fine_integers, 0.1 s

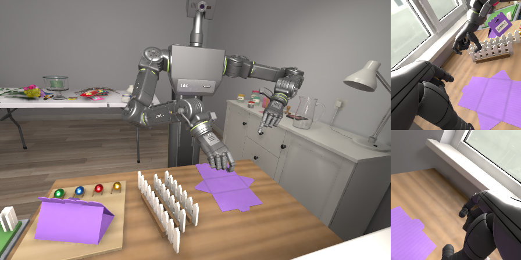R 602 -25 132, 3 24 -97, 93 35 11, 31, tips 13 9 91, 13 69 91, 5 37 62, -8 34 55, -18 33 50. L 464 178 206, -3 -29 -96, -80 58 -16, 61, tips 13 11 103, 13 -89 104, 5 -37 62, -9 -33 56, -18 -33 50. Base. Camera 1037 -229 424, -91 24 -35, 23 97 7
60197,-2462,13178,-16974,-24831,-3296,3087,1304,933,9084,1314,6903,9115,537,3656,6226,-832,3383,5537,-1824,3330,4974,46442,17751,20562,13121,-26536,3803,6075,1269,1061,10321,1305,-8884,10391,524,-3663,6223,-860,-3341,5566,-1826,-3317,5029,0,0,0

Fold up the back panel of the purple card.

61459,348,11057,-16439,-25673,-2056,3104,1285,865,9078,1317,6909,9110,539,3654,6196,-837,3318,5493,-1806,3333,4979,49073,17758,16626,11582,-27810,2224,6098,1262,1028,10332,1340,-8899,10425,541,-3609,6277,-843,-3378,5531,-1722,-3290,5050,0,2,-1
